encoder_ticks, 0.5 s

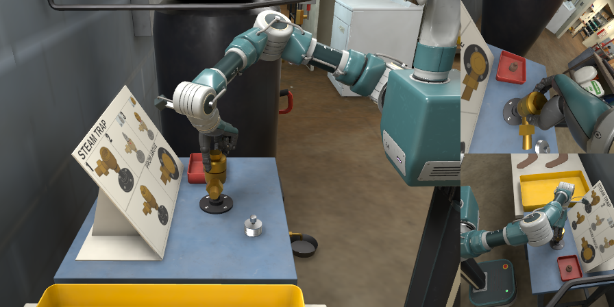R joints 113 11 -117 78 -66 111 -5, 523 -57 133, 0 0 -100, -45 -89 0, 48, tips 15 14 124, 25 77 125, 7 79 125, -10 43 56, -22 42 51. Torso joints 637. Base. Camera 492 847 619, -1 -89 -46, -100 1 -1
3331,2170,714,2940,1301,3310,1995,48,15,14,124,25,77,125,7,79,125,-10,43,56,-22,42,51,637,0,0,2048

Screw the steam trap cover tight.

3286,2216,702,2782,1606,3259,2529,34,19,57,110,22,55,120,6,56,118,-10,42,56,-21,42,51,638,0,0,2048
